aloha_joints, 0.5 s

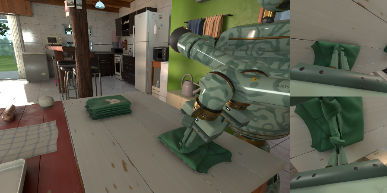R joints 108 -9 -112 90 135 -106 133, 385 27 67, -3 -35 -94, -7 -93 35, 7. L joints 84 23 -81 88 111 -86 -96, 521 15 66, -3 -38 -93, -5 -92 38, 5. Torso joints 263. Base. Camera 878 295 338, -55 -79 -29, -82 57 2
[1.460, 0.409, -1.408, 1.543, 1.942, -1.509, -1.684, 0.05, 1.890, -0.152, -1.951, 1.578, 2.362, -1.853, 2.329, 0.06, 0.263, 0.000, 0.000, 0.000]

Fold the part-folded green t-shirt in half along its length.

[1.360, 0.462, -1.351, 1.537, 1.917, -1.414, -1.823, 0.00, 1.848, -0.252, -2.012, 1.446, 2.403, -1.898, 2.317, 0.05, 0.263, 0.000, 0.000, 0.000]
